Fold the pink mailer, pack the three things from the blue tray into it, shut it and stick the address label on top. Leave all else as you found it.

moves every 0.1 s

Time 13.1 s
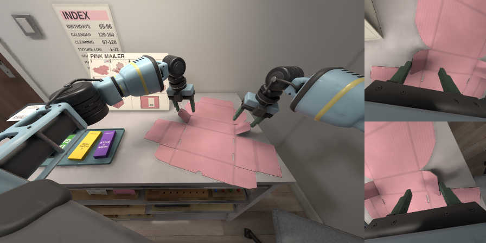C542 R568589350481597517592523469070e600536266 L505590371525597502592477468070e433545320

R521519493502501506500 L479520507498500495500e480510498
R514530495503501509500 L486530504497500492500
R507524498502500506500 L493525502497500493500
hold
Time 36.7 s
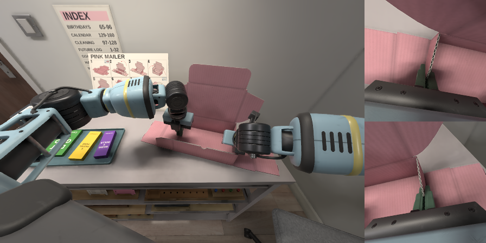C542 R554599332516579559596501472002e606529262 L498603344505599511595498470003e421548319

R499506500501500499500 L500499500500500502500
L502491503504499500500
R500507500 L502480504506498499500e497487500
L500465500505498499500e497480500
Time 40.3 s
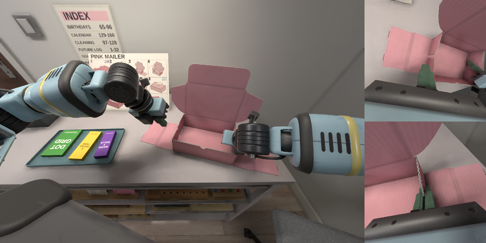C542 R553599332516578560596501472002e606529262 L484579335535589528593472474000e391543307

L442507513507496480500
L445518511504497482500
L449527509501498485500
L459528507500499489500
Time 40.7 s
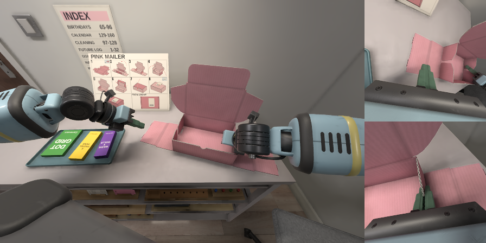C542 R553599332516578560596501473002e606529262 L458587341556574537583449476000e365545280

L469522505500499492500
L483513504500499495500
hold
L500501501
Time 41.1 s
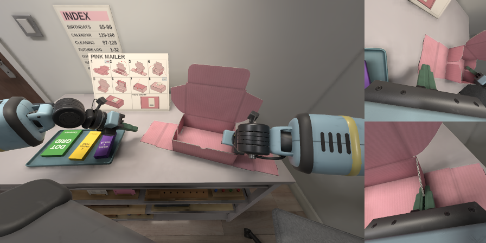C542 R553599333516578560596501473002e606529262 L452592342560570537580444476000e361544272

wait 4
L501501501
hold
L501501500
hold
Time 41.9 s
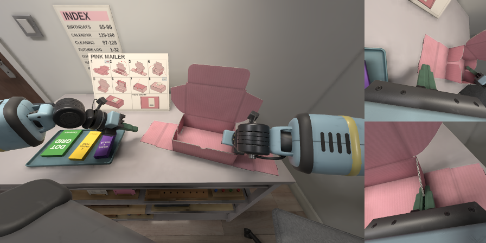C542 R553599332516578560596501473002e606529262 L452592341560571537580444476000e361544272

hold
R502507500501500503500 L499500500
R502507500502500506500 L497502499
R502507500503500508500 L499509498
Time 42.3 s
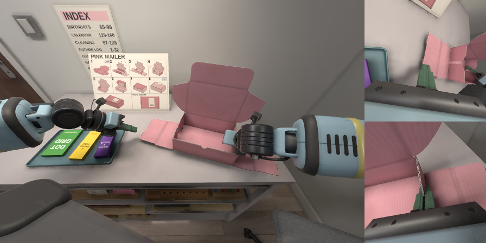C542 R553599332512578561596507473002e607530261 L452592341560571538580445476000e361544272

R502507500503500508500 L502516499
R502508500502500508500 L504517500
R502508500502500507500 L505512500
R501508500502500505500 L512506500
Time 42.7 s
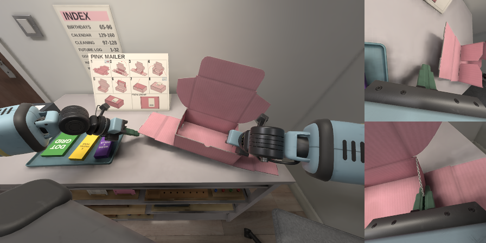C542 R554599332504577564595518473002e612532257 L453598341560571538580444477000e361545273

R501508500 L520502503
L525500514
R500508500500500499500 L526499525e519508531
R500508500499500496500 L526499530
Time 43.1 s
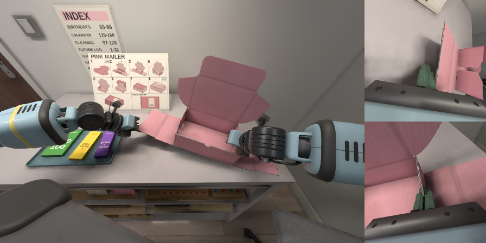C542 R554599332504577564595517473002e613533256 L464598347560571537580444477000e367548282

R499508500498500492500e487496511 L527497532
R499508501497500488500e483494514 L527495531500500501500
R497508501497499488500e482495515 L526492527501499502500
R497508500498497493500e489498509 L521487508502499504500
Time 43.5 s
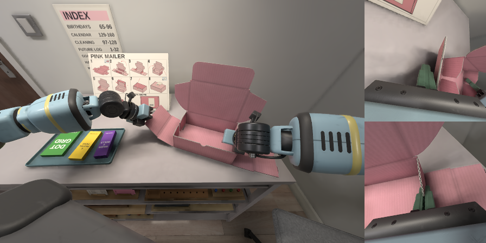C542 R554599333519578559595501468002e606529262 L474595358559571538581446477000e377551295

L516483488502499506500
L514480475502499507500
L514481472502500507500
L516485478502500506500
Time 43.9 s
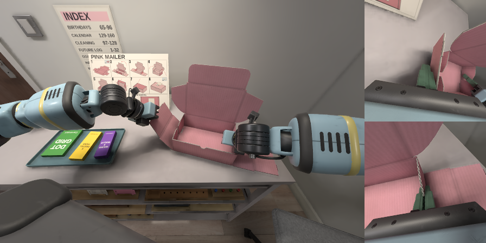C542 R553599333516578560596501473002e605529262 L480587349552576540585454475000e380548298

L518488487501500505515
R501508499500501499500 L520491491501500504500
L521494493501500503535
L521499494
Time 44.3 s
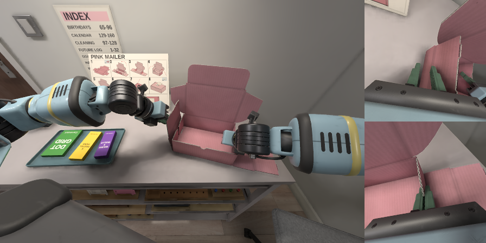C542 R553599333516578560596501473002e606529262 L488584345548578541588459475033e387548304

L521504495500500500530
L520509495500500500500
L520511494500501500524
L514509496
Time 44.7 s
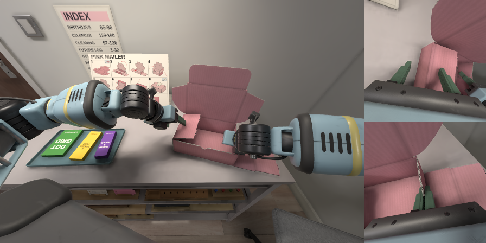C542 R554600333517578560596501472002e606529262 L496587343547578541588460475072e394550308

hold
hold
hold
hold
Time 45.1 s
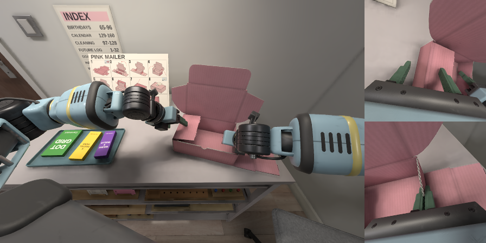C542 R554599333517578560596501472002e606529262 L496587343547578541588460475072e394550309

L506504499500500503500
L511506497501500506488e517497510
L514509497503500510500e526495514
L513512497504500513489
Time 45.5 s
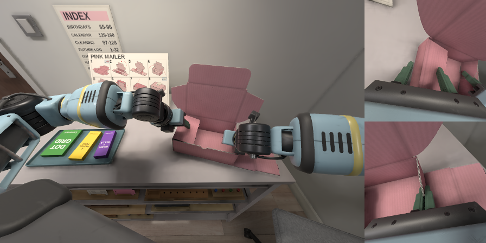C542 R554599332517578560596501472002e606529262 L501589341539581544592470474054e401548312

L511515498504500516500
L508517499504500517504
L503517500505500518500
L500518501505500518500
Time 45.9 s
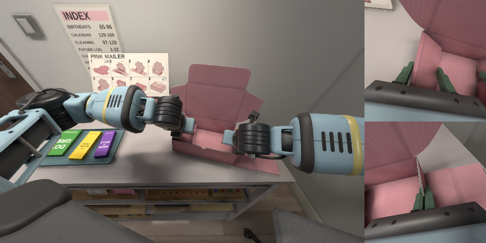C542 R553599332517578560596501472002e606529262 L503595340519585550596495472058e415548317

L495516503504500516500
L492514504503500513488
L491511504e504497501
L491509503500500503476e496500499
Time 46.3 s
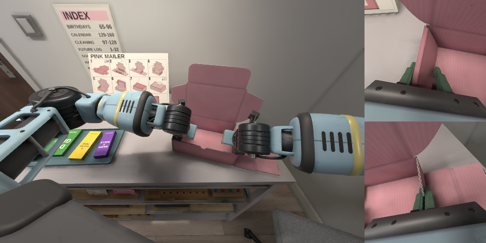C542 R553599332516578560596501472002e605529262 L501599341506585553596510472046e421547319

L493507503500500500500e493503498
L495508502499500498490e492502498
L494508502498499498490e491503498
L496508502498499498490
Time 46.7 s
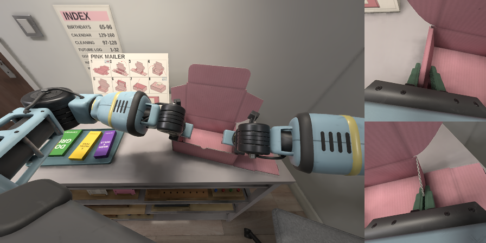C542 R553599333516578560596501472002e605529262 L498599342510585552596505472022e417547318

L497508502498499498490
L499508501499500498491
L500508501499500499492
L501508500499499500494
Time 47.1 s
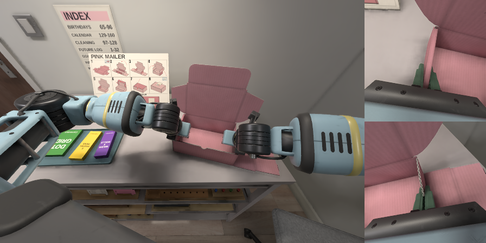C542 R554599333516578560596501472002e606529262 L498600342515585551596500472009e413548317

L502507500499499499495
L502507500498500497495
L502507500498500496500
L502507500498500495500
L502507500499500498500
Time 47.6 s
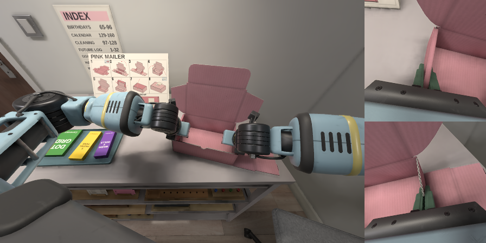C542 R553599333516578560596501472002e605529262 L498600342516585550596498473009e412549317

L502508500500500502500
L502512500500500503500
L502516500
L502517500
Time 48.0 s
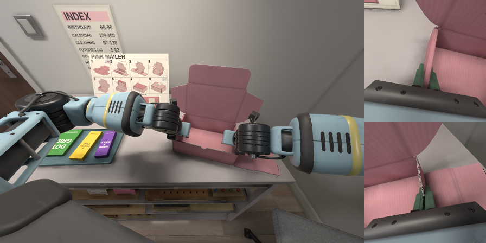C542 R554599333516578560596501472002e606529262 L498600343515585551596499473009e413549317

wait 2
L502518500499500501508
L502519500
L502519500
hold
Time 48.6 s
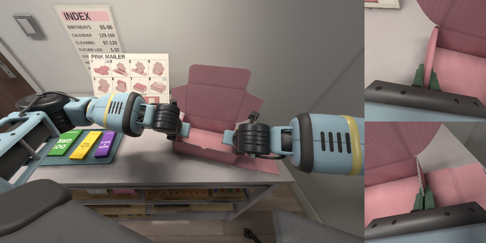C542 R554599333516578560596501472002e606529262 L498600343515585551596499472010e413550317

L502518500
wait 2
R499504501 L501512500499500501490
R499501502 L501507499
R499500502 L500505499
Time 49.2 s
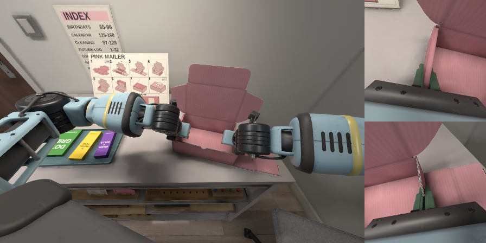C542 R553599332516578560596501473002e606529262 L498600342515585551596499473009e413549317

R499500502500500499524
hold
hold
hold
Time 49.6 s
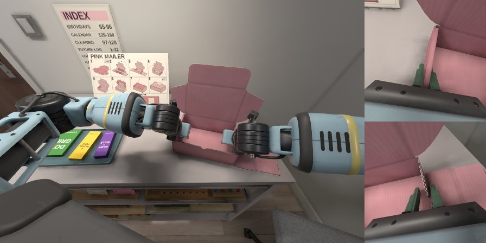C542 R553599333517578560596500473026e605529262 L498600342515585551596499473009e413550317

R500499498
R499492491498500501500
R498482483496500502500
R499470482494500502500
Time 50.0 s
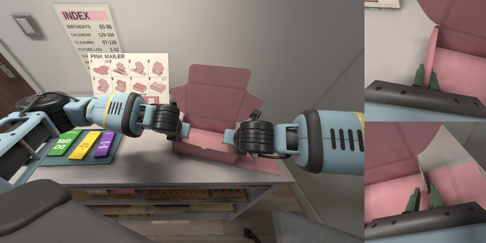C542 R553595329516580558596501473026e607526260 L498600342515585551596499473009e413550317

R500462485491500502500
R505462485487501503500
R510468483483501505500
R515485479482500506500
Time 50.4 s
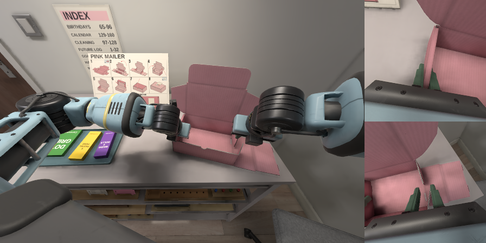C542 R555580322512590543596500472026e610517254 L498600342515585551596499473009e413550317

R516503477482500505474
R513518481482500505500e507507496
R508526489484500505500
R502532496488500503500
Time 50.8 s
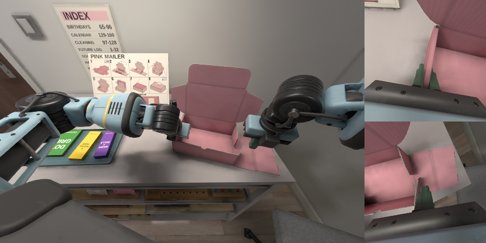C542 R560585314505598519596501473000e613519252 L498600342515585551596499473009e413550317

R496533501492500502500
R484522512497500500500
R473508521502500499500
R467501519
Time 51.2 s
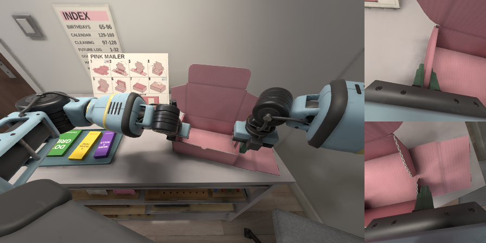C542 R554594318504599513596500473000e607525259 L498600342515585551596499473009e413550317

R468500510
R471500500e481496512
R474500494
R477500490496500501500
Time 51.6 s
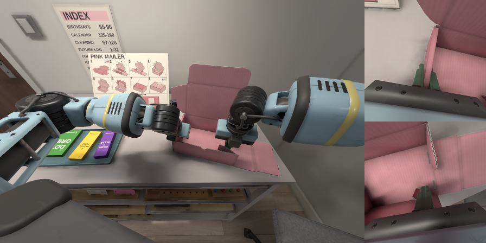C542 R542594320504599514596500472000e599524265 L498600342515585551596500472009e413550317

R482500490492500503500 L500505500
R490501494493500502500
R498497499498500501500
R510479507507500501500
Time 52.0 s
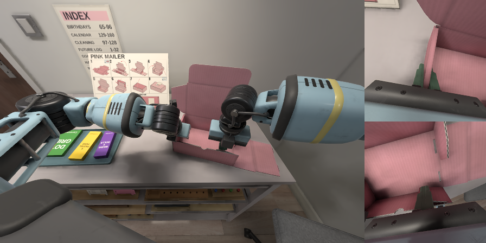C542 R536594316502600506596500473000e596525267 L498600342515585551596499472009e413550317

R522460512514501502500
R534461505517502506500
R544474494518502510500e556494450
R553488486519503513500
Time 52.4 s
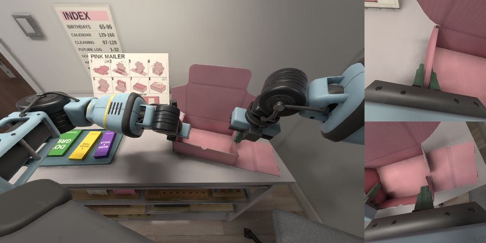C542 R547580318496596526595511472000e612519253 L498600342515585551596499472009e413550317

R557496482519504514500
R558503481518504514500
R557508481516503513500
R552519480512503512500e527531427
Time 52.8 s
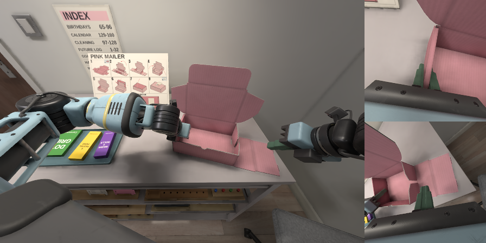C542 R574579310478581554588541475000e635531221 L498600342515585551596499472009e413550317

R547528481508503512500e516524437
R538527485506502510500
R528521489504501507500
R515512494502501503500
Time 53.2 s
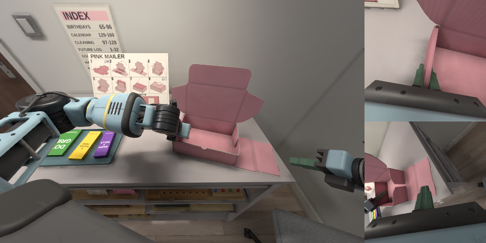C542 R589588304469572563581554477000e639540199 L498600342515585551596499472009e413550317

hold
R500501500500500500500
R500500501
hold
hold
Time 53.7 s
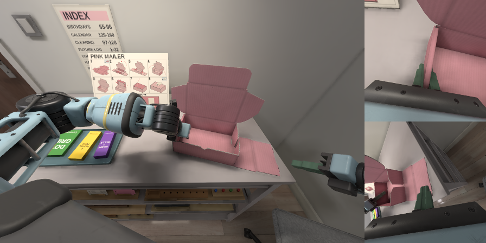C542 R592590303468570564580556477000e639540198 L498600342515585551596499472009e413550317

R500500499 L499505500498500498500e496498499
R499502498 L498505501497500495500e491500497
R498509499 L498506500496500493500
R498517501 L498506500496500492500
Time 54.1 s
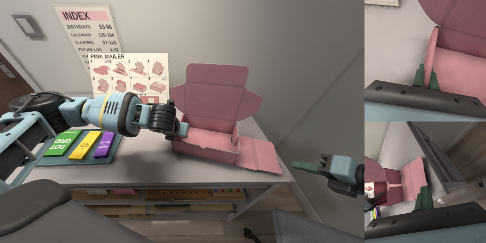C542 R591590302469570564580556477000e639541197 L498600342519584550596495472009e410549316

R497516502 L498506500496500492500
R495512502 L498506500496500492500
R489506506500501500500
R485502513
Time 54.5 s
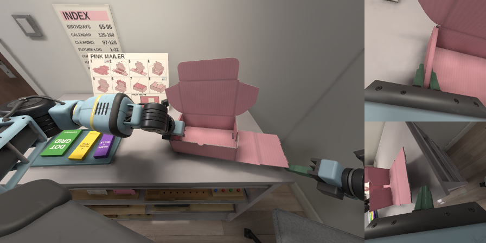C542 R589596303469570564579556477000e639542201 L497600342529583547594482472009e404551313

R487500524
R491500534
R493499540e493494539 L501506500500500504500
R494497541e491495538 L502506500501500508500
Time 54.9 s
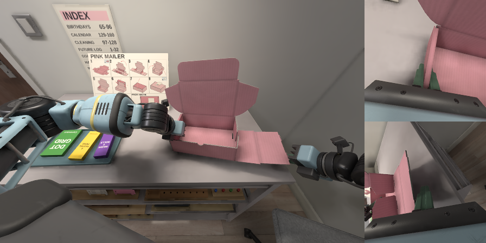C542 R584596316469571564579556477000e637541215 L497600342527583548595485473009e405551314

R495494540500500499500e489495537 L502508499502500512500
R493492535499500498500 L502509499502500512500
R487487517499500496500 L502510499501501508500
R480483498499500494500
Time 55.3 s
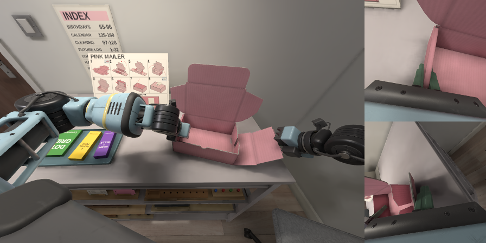C542 R580593329471572563581554476000e633539228 L498600342515584551596499473009e413549317

R475481486498500493500
R474481484498501493500
R477483490498501494500
R479486498498500495515
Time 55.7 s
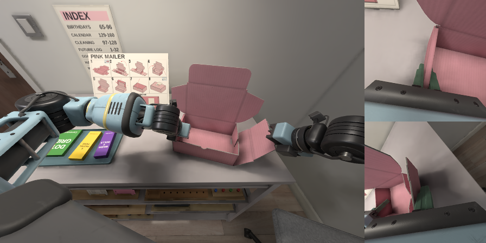C542 R570585323478576561586545474000e631533231 L498600342515584551596499472009e413549317

R479491504499499496500
R479495507499500497530
R479501507499500499500e488493519
R479505507500500500527
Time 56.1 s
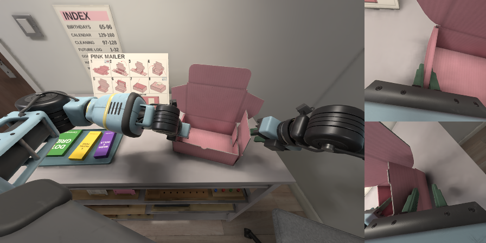C542 R561582325481578560587541474034e626530239 L498600342515584551596499472009e413549317

R481509507
R482511506500499500524
R486508504 L500509499499500502500
L501509499
